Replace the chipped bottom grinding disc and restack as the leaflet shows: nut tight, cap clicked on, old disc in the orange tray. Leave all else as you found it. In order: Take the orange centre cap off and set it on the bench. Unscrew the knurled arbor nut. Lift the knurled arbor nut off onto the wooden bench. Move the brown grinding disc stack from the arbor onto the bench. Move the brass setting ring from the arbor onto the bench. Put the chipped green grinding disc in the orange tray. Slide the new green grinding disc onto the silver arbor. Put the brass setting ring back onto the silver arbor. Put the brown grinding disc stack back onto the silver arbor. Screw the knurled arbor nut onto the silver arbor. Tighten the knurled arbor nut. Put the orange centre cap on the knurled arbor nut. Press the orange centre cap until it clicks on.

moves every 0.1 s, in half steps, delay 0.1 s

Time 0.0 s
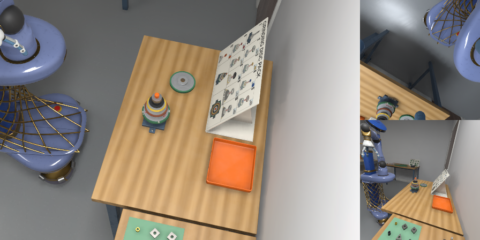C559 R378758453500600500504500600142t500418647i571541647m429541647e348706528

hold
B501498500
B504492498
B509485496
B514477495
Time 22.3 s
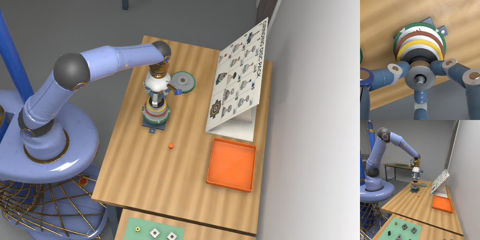C559 R504811461500600500412499453030t500477646i520511646m481512646e446716414

R499500502502442501500i461477467m538477467e556552417
R499498502503472500500
R499498502e513514482
R499498502500500500500t500530483i463479472m535478472
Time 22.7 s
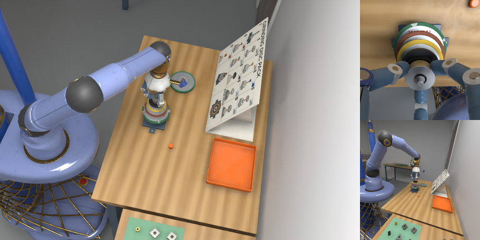C559 R504811461500600500433500425030t500477646i521511646m482512646e455724400

Rt500532480i460478467m538476467
Rt500521490i473485484m526484484
R499498502500504500500t500504498i495497498m505497498e504504495
R499498502500510500500t500499500i501500500m500501500e509508491
R499498502500520500500t500499500m499500500e506508492
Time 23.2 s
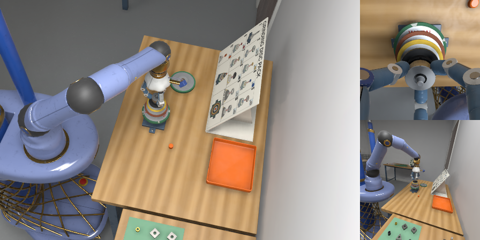C559 R504811461500600500433500426031t500477646i521511646m481513646e456724400

R499500502500536500500t500499500i501500500m499500500
R500500500500558500500t500498500i500501500m498500500
R500500500500578500500t500494500i503504500m494502500
R498500499500596500500t500494500i502504499m493502499
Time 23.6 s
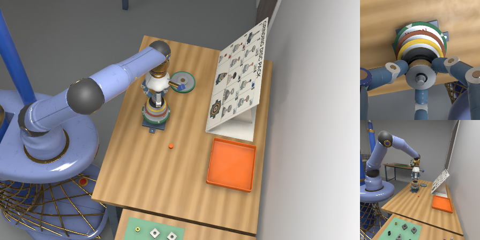C559 R504811461500600500416500446037t500474646i525512647m479514647e455724400

R498500499500604500500t500497501m495501500e472472539
R500498500500606500500t500499500i501501500
R501498498500608500500
R501498498500608500500
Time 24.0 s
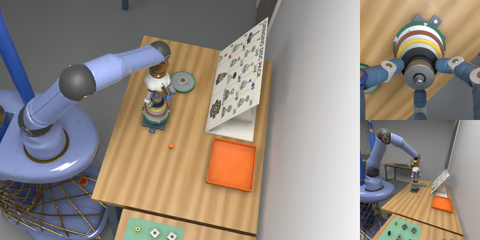C559 R503811461500600500401500517046t500469647i527515646m473516647e450718408

R500498500500606500500
R500500500499606502500
R500500500499606502500
R500498500498606499500
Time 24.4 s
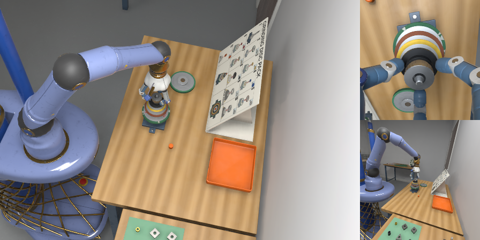C559 R504811461499600500452499588046t500469646i527515647m473516647e445715415

R500498500498608499500
R500500500500608500500
R500500500500606500500
R498498499500608500500
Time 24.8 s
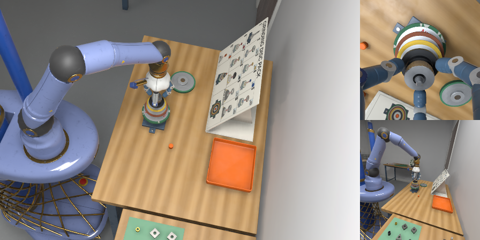C559 R504811461500600500520500598046t500469646i527515647m473516647e443714419

R498498499500608500500
R501500498500608500500
R501500498499606502500
R500500500499606502500
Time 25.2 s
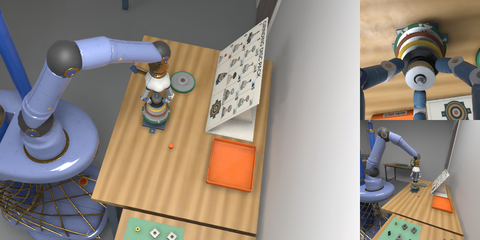C559 R504810461500600500584500554046t500469646i527515647m473515647e441713422

R500498500498608499500
R500498500498608499500
R500500500500608500500
R500500500500606500500
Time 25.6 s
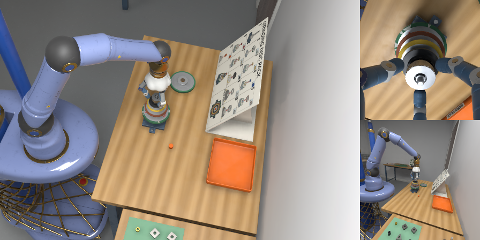C559 R503810461499600500597501477046t500469646i527515647m473515647e440713425

R500498500498608499500
R500498500498608499500
R500500500500606500500
R500500500500608500500
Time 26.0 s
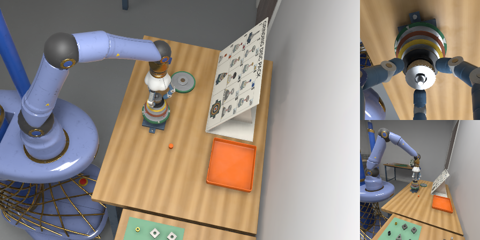C559 R504810461499600500552500415046t500469646i527515647m473515647e439712428

R500498500498606499500
R500498500498608499500
R498500499498608499500
R498500499500606500500
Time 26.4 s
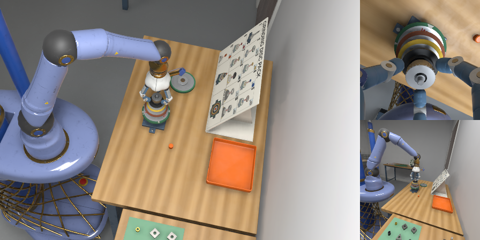C559 R504810461500600500466500406046t500469646i527515647m473515647e437712431

R500500500500596500500
R501500498500570500500
R500500500500546500500
R500500500499534502500e493500520
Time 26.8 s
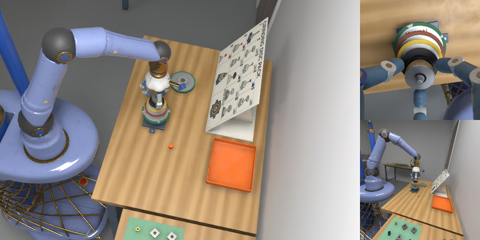C559 R504810461500600501420500440046t500469646i527515647m473515647e437712432

R500498500499520502500
hold
hold
hold
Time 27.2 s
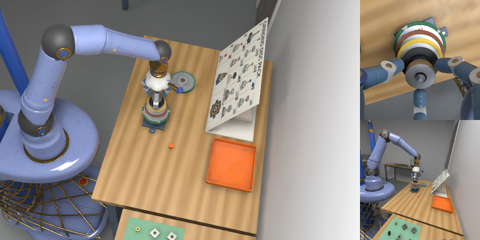C559 R504810461499600500411499454046t500469646i527515647m473515647e436712435

R500500500498498499500t500502500i497499500m503498500
R500500500498496499500t500504500i496498500m505498500
R498500499501494498500i496498500m505498500
Rt500504500i496497500m505497500
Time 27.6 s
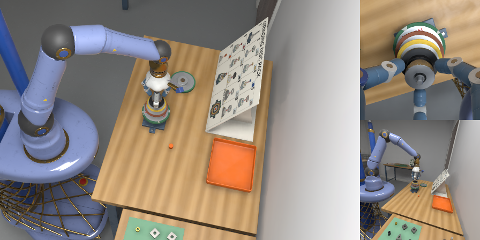C559 R504810461499600500412499453042t500471646i525515647m475514647e436712435

R500500500500494500500t500504500i496497500m504497500
R500500500499490502500t500504500i496497500m504497500
R501500498500484500500t500505499i493496497m508495497
R501500498500476500500t500518492i476486486m524486486
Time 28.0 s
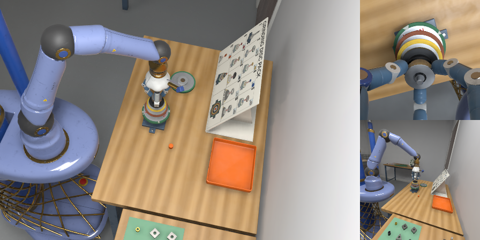C559 R504810461500600500415500448035t500474647i522513647m479512647e436712434

R500500500500458500500t500530483i464479472m537479471
R500500500500438500500t500533479i462477467m541478465
R500498500502416501500t500532480i462477468m540478466
R500498500502402501500t500531481m540478467
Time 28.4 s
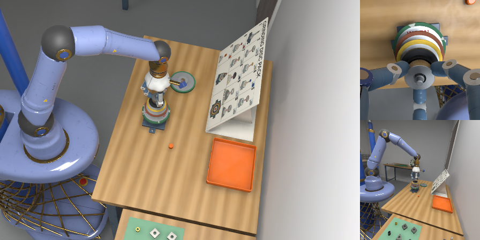C559 R504810461500600500440500420030t500477645i519512645m480511646e436712433

R500496500500394500500
R500496500501392498500
R500496500502392501500
R500496500502392501500
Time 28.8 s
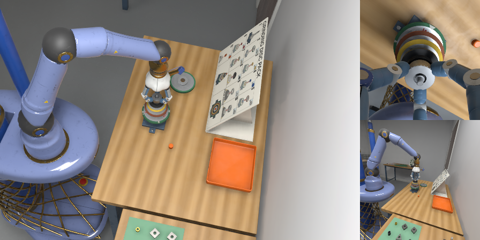C559 R504810461500600500514500401030t500477645i519512645m480511646e437712431

R500498500502392501500
R498496499502392501500
R500496500500392500500
R500498500500392500500
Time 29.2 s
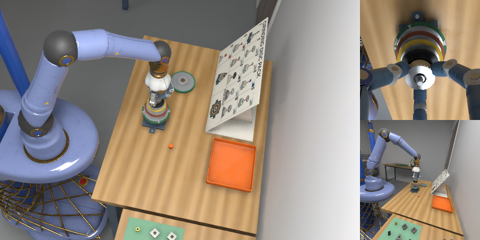C559 R504810461499600500575500433030t500477645i519512645m480512646e438712429

R498496499502394501500
R498496499502392501500
R498498499502392501500
R500498500502392501500
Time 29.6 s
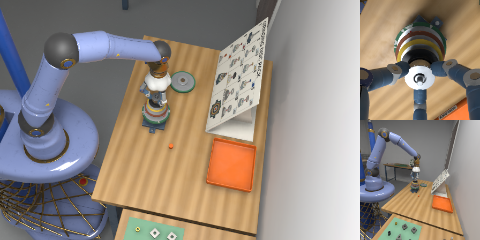C559 R504810461500600500598500517030t500477645i519512645m480512646e439712426

R500496500500392500500
R497496500500392500500
R497498500500392500500
R498498499499392502500
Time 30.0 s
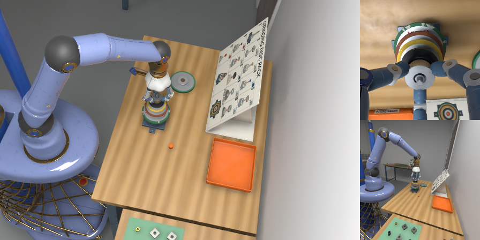C559 R504810461500600500564500577030t500477645i519512645m480511646e440712425

R498496499499392502500
R500496500502392501500
R498498499502394501500
R498498499500392500500
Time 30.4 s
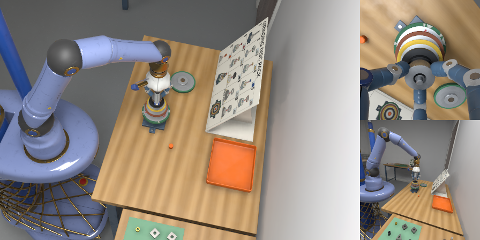C559 R504810461500600500490500599030t500477645i519512645m480511646e441713422

R500496500500392500500
R500496500500392500500
R499498502500392500500
R499498502500392500500
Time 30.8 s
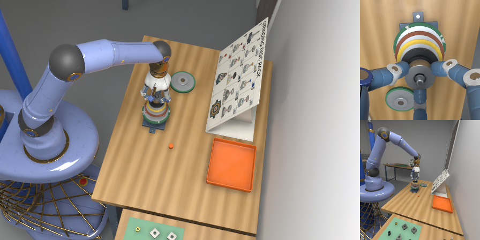C559 R504810461499600500421499562030t500477645i519512645m480512646e443714418

R500496500500392500500
R500498500502392501500e506504485
R500498500503394500500
R499498502501396498500e519514464
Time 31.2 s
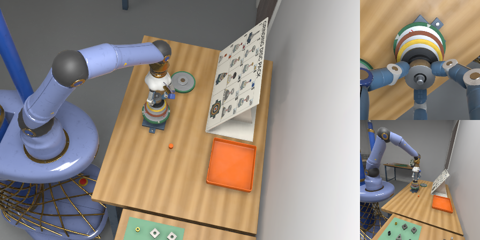C559 R504810461499600500401499486030t500477645i520512645m481512646e445715415

R497498500500412500500e540532438
R499498502502434501500e558552416
R499498502502464501500e545544439
R499496502501488498500
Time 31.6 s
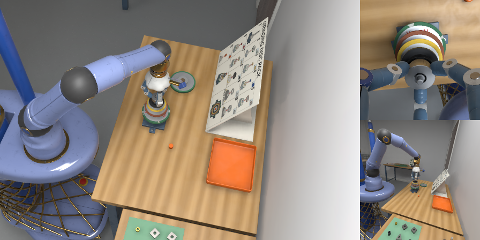C559 R504810461499600500429499429030t500477645i520512646m481512646e453721403

hold
hold
R499498502502502501500t500517493i478487488m523487487e506506495
R499498502500506500500t500501500i499500500m501500500e509510491
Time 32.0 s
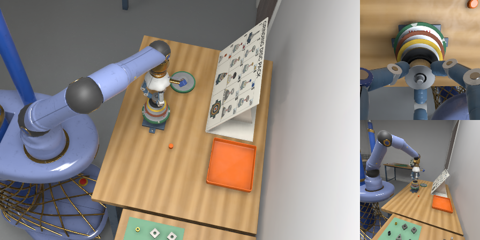C559 R504810461500600500433500425030t500477645i520512646m481512646e455724400

R499498502500518500500t500499500i500501500m499500500e509508491
R499498502500532500500t500499500i500501500m498500500
R500500500500552500500t500498499i500501499
R500500500500572500500t500498499i500501499m498500499
